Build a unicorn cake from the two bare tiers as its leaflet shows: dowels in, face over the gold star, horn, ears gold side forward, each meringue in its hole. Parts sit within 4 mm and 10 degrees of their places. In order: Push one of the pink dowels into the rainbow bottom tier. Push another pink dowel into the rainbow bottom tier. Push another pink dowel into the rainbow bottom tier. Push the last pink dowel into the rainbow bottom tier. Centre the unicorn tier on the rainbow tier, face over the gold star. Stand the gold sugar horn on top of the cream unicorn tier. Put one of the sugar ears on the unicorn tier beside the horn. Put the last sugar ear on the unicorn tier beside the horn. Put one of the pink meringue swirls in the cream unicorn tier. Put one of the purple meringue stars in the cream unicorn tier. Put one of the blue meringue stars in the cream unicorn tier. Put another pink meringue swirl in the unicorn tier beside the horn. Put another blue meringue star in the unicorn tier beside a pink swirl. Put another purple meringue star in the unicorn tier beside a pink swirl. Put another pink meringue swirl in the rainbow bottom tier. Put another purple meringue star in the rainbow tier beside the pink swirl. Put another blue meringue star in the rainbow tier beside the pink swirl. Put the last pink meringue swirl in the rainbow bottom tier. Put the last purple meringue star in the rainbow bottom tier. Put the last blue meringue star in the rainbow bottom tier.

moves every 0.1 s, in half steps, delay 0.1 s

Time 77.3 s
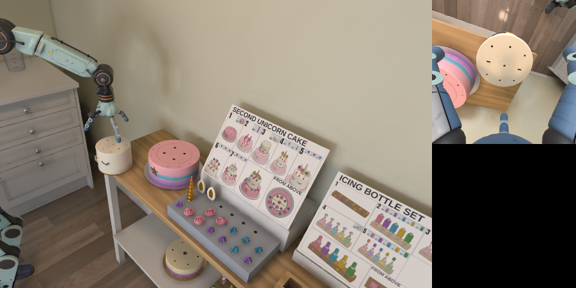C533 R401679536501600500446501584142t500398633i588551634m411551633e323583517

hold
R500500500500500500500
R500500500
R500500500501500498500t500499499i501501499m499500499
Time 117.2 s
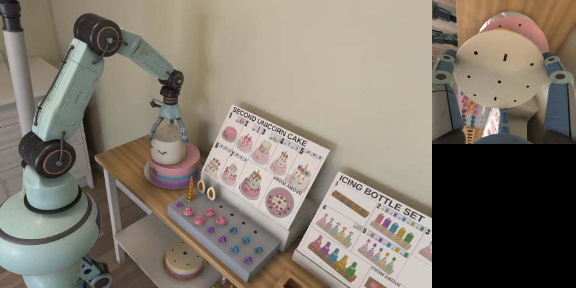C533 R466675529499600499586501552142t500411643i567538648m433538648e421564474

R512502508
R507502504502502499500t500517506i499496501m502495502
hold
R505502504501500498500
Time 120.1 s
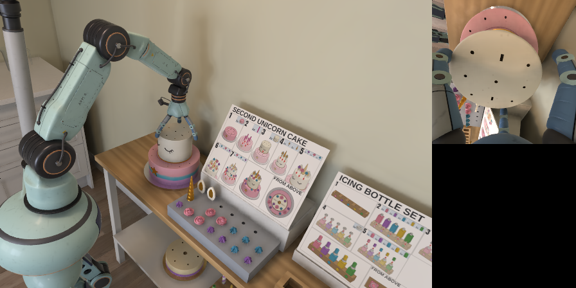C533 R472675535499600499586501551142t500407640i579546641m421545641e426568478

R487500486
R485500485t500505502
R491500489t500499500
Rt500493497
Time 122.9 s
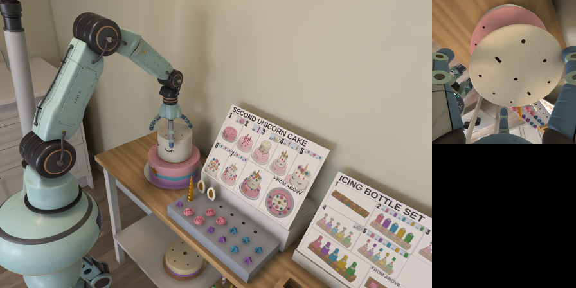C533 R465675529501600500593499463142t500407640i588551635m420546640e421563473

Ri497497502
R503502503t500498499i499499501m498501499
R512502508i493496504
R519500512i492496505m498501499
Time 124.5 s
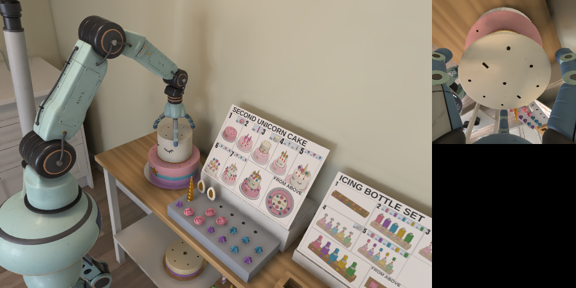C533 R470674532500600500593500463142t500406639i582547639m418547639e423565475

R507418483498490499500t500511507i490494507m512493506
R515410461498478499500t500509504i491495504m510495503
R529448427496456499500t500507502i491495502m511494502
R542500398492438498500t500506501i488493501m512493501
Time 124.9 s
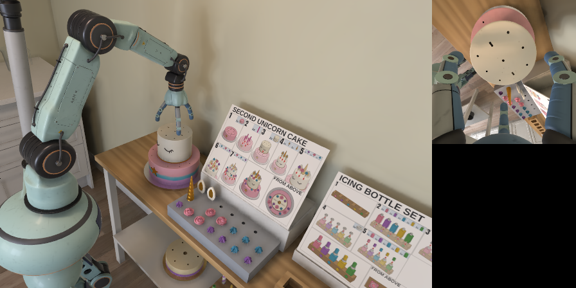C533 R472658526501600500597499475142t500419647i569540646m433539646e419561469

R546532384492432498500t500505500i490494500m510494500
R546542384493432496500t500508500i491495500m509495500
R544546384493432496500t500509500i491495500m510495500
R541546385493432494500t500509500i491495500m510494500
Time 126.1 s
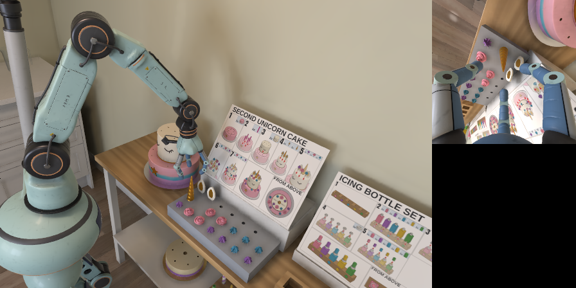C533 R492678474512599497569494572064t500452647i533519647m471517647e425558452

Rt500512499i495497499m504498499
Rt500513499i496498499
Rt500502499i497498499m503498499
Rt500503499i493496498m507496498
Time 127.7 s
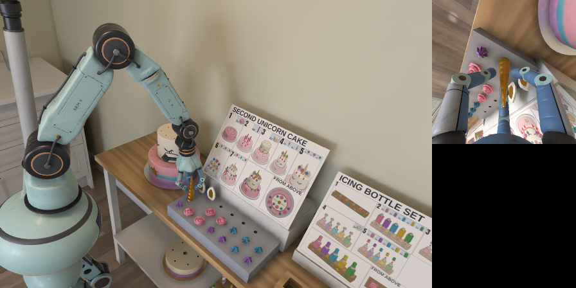C533 R492699474511599497569494572028t500477646i519511646m481511646e436566457

R500524500t500506498i493496497m507496497
Rt500508497i490494496m510494496
R498502499t500498502i504502502m496502502
Rt500495502m495503502
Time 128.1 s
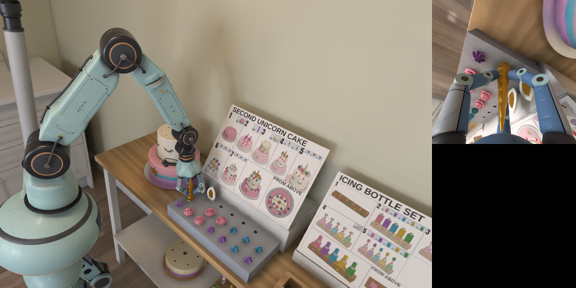C533 R492703474512599497569494572019t500481645i514508644m485508645e440569459

Rt500499500i500500501m501500500
Rt500506498i492496497m508495497
Rt500509497i488493495m512493495
hold
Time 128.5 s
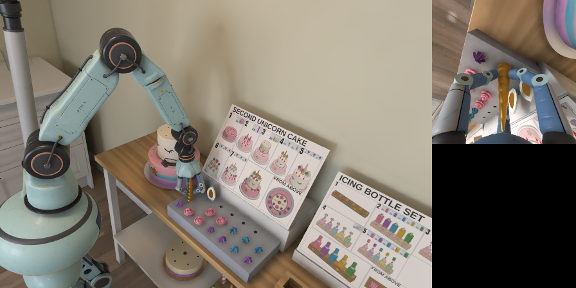C533 R492703474512599497569494572019t500482645i515508645m485508645e440569459

Rt500504499i493496497m508496497
hold
hold
Rt500504498i492497496m508496496
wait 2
R500476500t500504498i492496496m508496496
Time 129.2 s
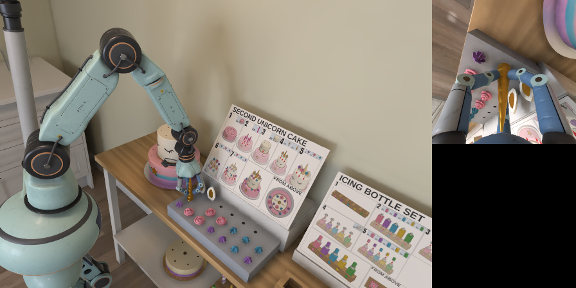C533 R491703474512599497569494572017t500483645i514508645m486508645e440569459

R502452501t500505498m509496496
R502428501
R499414504i491497496
R494398519
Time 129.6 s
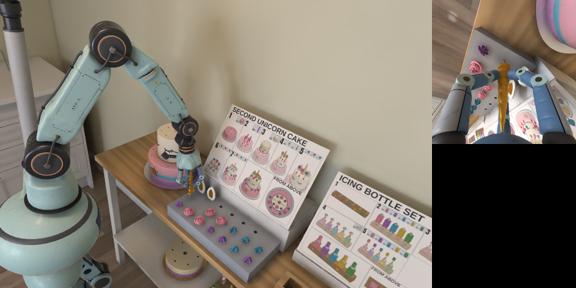C533 R492691474512599497569494572017t500483645i514507645m486508645e434564456

R487394538
R477398564500498500500
R470414583
R465426594499498502500
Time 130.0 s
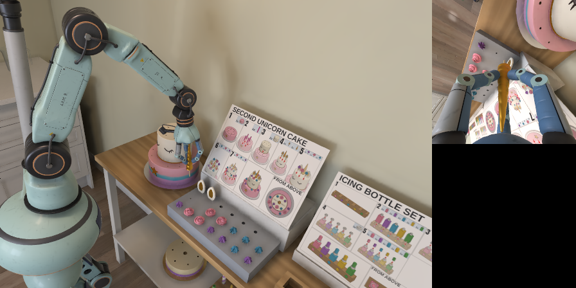C533 R488669484512599497569493573017t500483645i514508645m486508645e420556453

R463432600
R462434604
R463436602500498500500
R462436604
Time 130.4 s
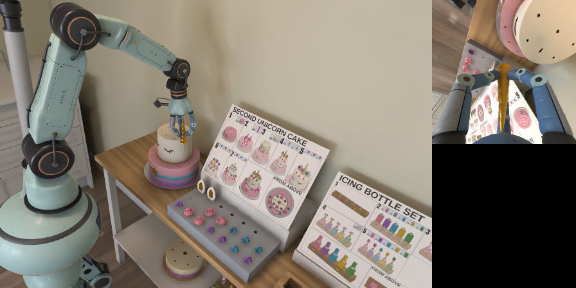C533 R480654506512599497568494573016t500483645i514508645m486508645e413555456

R460440603
R464460598501498502500
R466484588
R480516557
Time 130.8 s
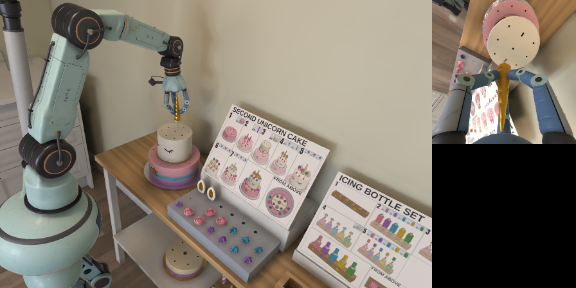C533 R471643527512599497567494574016t500483645i514508645m486508645e412556463

R491536523
R497528503
R500510500
hold
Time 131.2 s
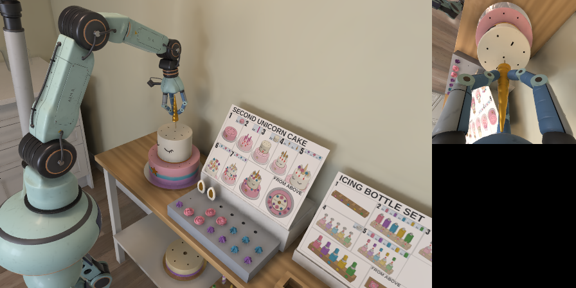C533 R469648532511599497567495574016t500483645i514508645m486508645e414559468

hold
R494510498
R490518497
R494516498
R502512499
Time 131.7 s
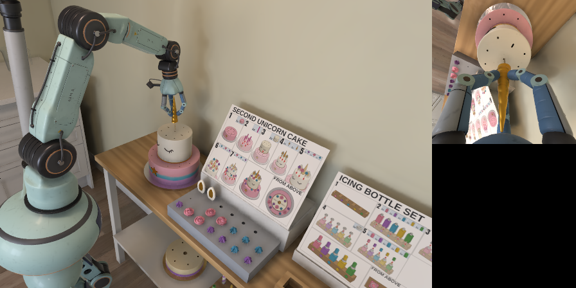C533 R468650532511599497567494574016t500483645i514508645m486508645e414558468

R504510499
R502512501
R500508500
hold
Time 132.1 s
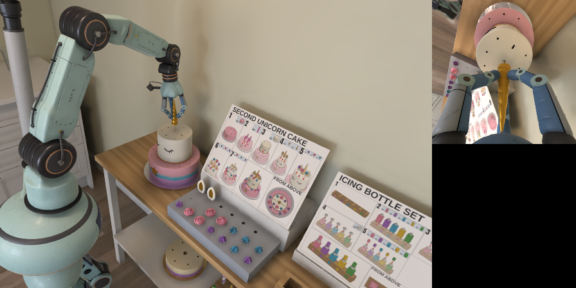C533 R469653532511599497567494574016t500483645i514508645m486508645e415559469

hold
R502518499
R504538499
R504544501
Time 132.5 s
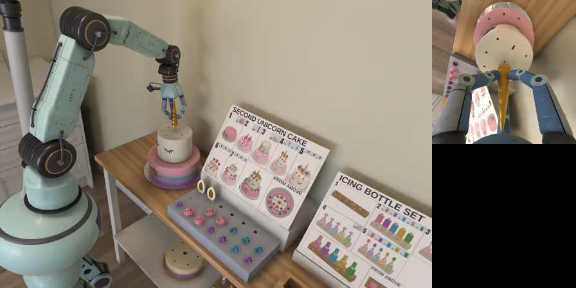C533 R469655532511599497567494574016t500483645i514508645m486508645e415559469

R502536501t500503498i494498497m507497496
R500522500t500501500i498499499m502499499
Rt500499500i501501500m499500500
Rt500497500i503502500m497501500
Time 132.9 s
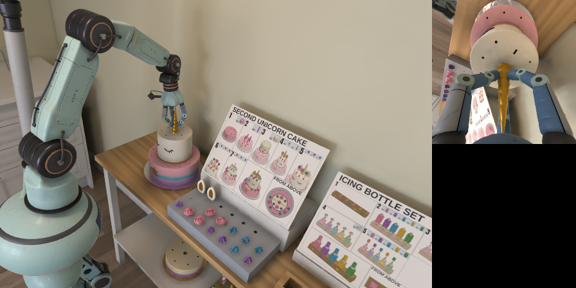C533 R470662532511599497567494574017t500483645i514508645m486508645e417561471

Rt500496500i503502500m497502500
hold
Ri503501500m497502500
Rt500498501i503502501m497502501
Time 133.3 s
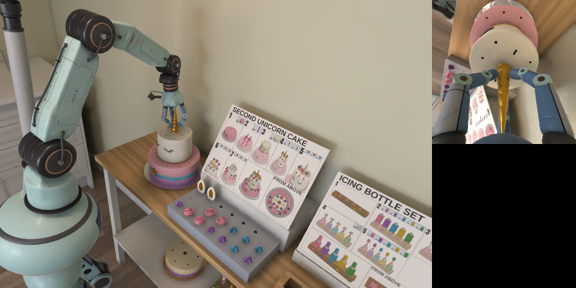C533 R470662532511599497567494574025t500479645i517510645m482510646e417561472

Rt500498501
Rt500498501
Ri501501501
Rm499501500
Rt500499500
R500496500i499499500m501500500
R500476500t500503499i495497498m505497498
R500452500t500499500i499500500m501500500
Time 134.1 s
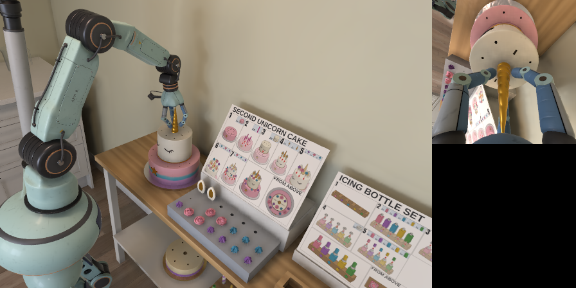C533 R470662532511599497567494574032t500476646i521512647m479512646e417561471

R500420500t500503500i496498499m503498499
R502394501t500500501i502501501m498501501
R503380497
R507388490
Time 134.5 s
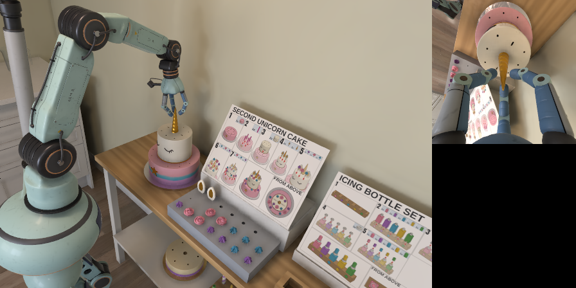C533 R470646532512599498567494574026t500478646i517510646m482510646e413558467

R528442462499500502500
R550508435501500504500
R557558423500502506500
R552584428500502506500
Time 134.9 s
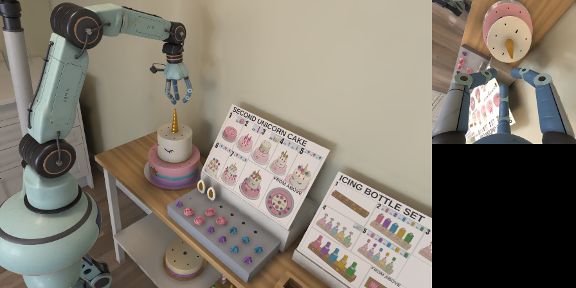C533 R475633524510599498567495574029t500477647i520511647m480511646e412556462

R548596433501502504500
R548598435501502504500
R546598432
R546596434501500502500
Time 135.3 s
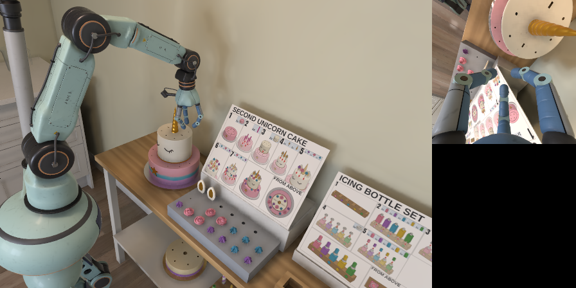C533 R486653509505600499568497573029t500477647i520511647m480511646e420558460

R546596432501502504500
R548596435501502504500
R545592438
R542588441499500502500
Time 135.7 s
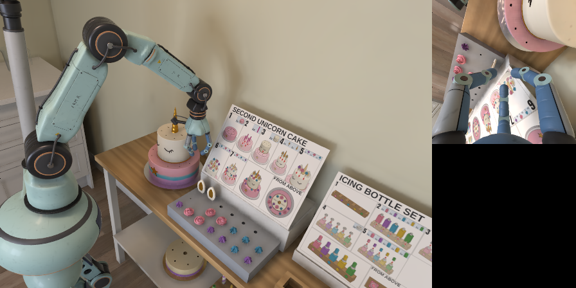C533 R496674495502600500569499572029t500477647i520511647m480511646e432564460

R529572458499502502500
R517552478
R505526491500500500500
hold
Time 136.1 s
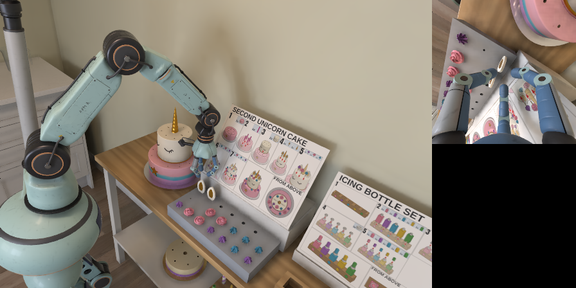C533 R503690486500600500570500572029t500477647i520511647m480511646e442571460

hold
R499500502
R499504502
R500516500
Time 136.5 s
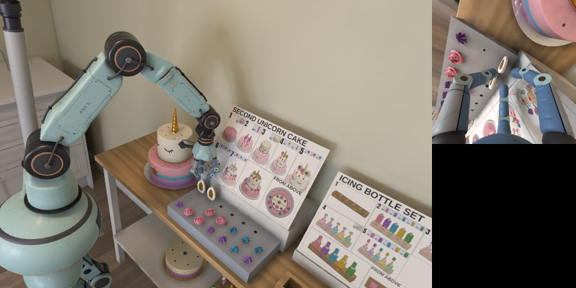C533 R503691485500600500569500572029t500477647i520511647m480511646e443571460

R500532500t500504500i496498500m504498500
R500546500t500504498i495497498m504498498
R500550500t500503500i497498500m503498500
R500544500t500502499i497498499m503498499
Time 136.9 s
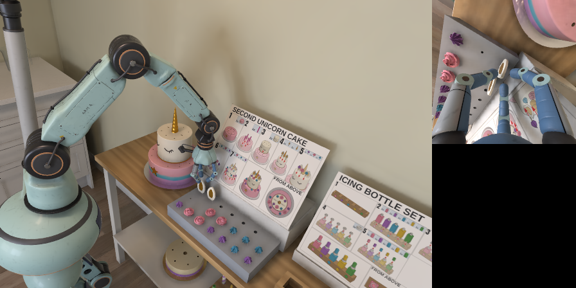C533 R503697485500600500569500572024t500480646i517510646m483510646e446574462

R500532500t500501501i500500501m501500501
R500516500t500502499i496498499m503498499
Rt500499500i501500500m499501500
Rt500499501m499500501
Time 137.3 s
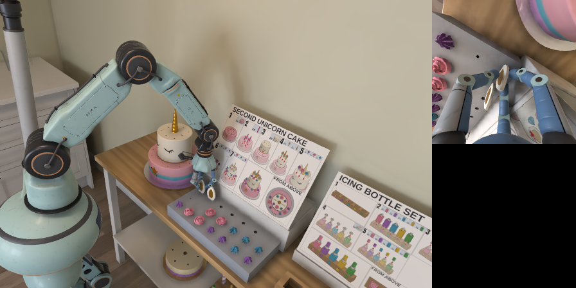C533 R503704485500600500569500572019t500482646i515509646m485509646e449578463

Rt500503501i497498501m502499501
Ri497498501
Rt500505500i496498500m504497500
Rt500505500i495497500m504497500
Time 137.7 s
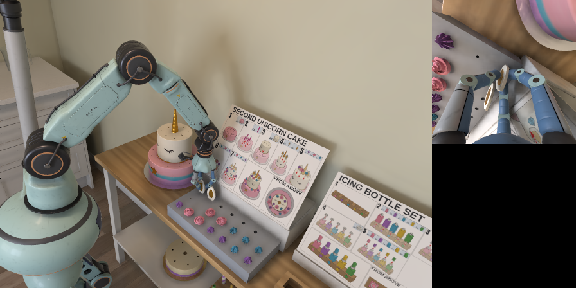C533 R503704485500600500569500572014t500485647i513507647m486508647e449578463

Rt500505500i495497500m504497500
Rt500500499i499500500m505497500
Rm505497499
Rt500500499m505496499
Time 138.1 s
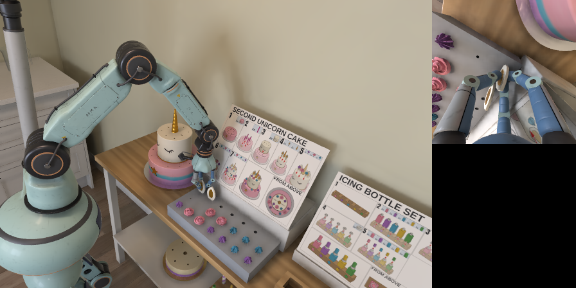C533 R503704485500600500569500572008t500486647i509506647m491506647e449578463

Rt500505498i495496497m502498498
Rt500509497i491494495m505496496
Rt500512495i488492493m508494494
Ri491493495
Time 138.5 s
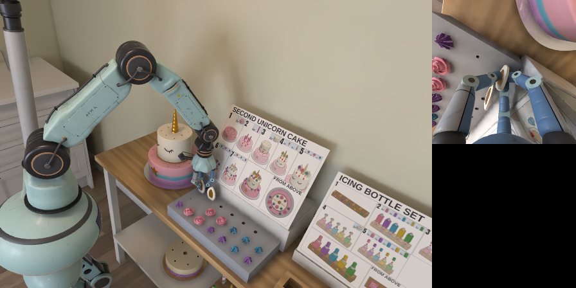C533 R503704485500600500569500572003t500488646i506505646m494505646e449578463

Ri493493496
Rt500509496i491493495m509494494
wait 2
R500476500
R500448500
R498422499
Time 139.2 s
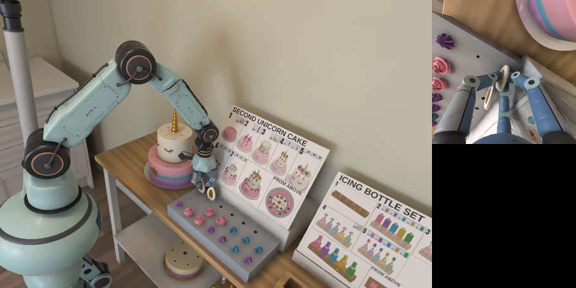C533 R503702485500600500569500572002t500488647i505505646m494504646e448577463

R493406502
R477392508
R454386514
R430396519
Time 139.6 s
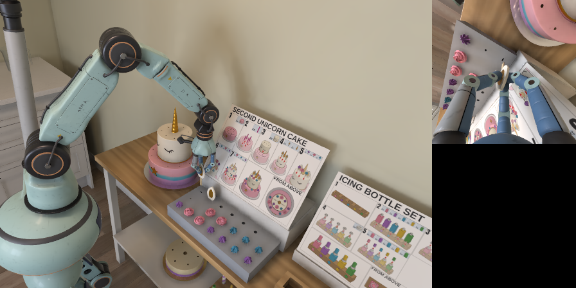C533 R500682486500600500569500572002t500488647i505505646m494504646e437567459

R409404526
R400412530500498500500
R398418531
R397422533
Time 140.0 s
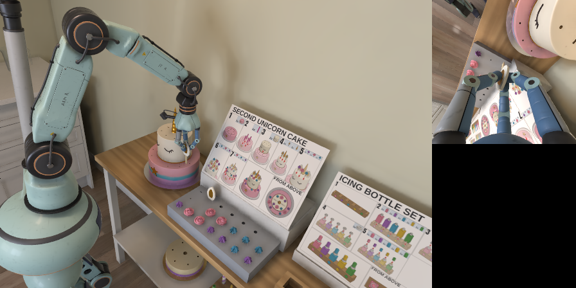C533 R483661491501600500569499572002t500488647i505505646m494504646e417555454

R403426541499498504500
R416432568
R437446596
R470468618
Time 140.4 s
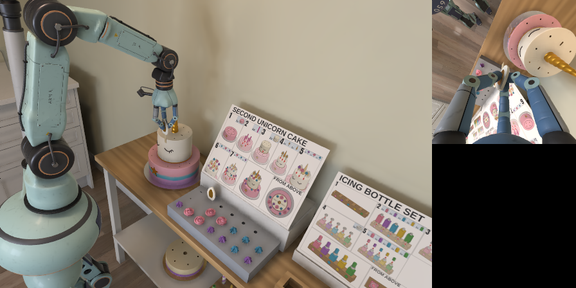C533 R462645501501600500568499573002t500488647i505505646m494504646e402551448

R496486632501498502500
R512502632
R515512621
R512530582
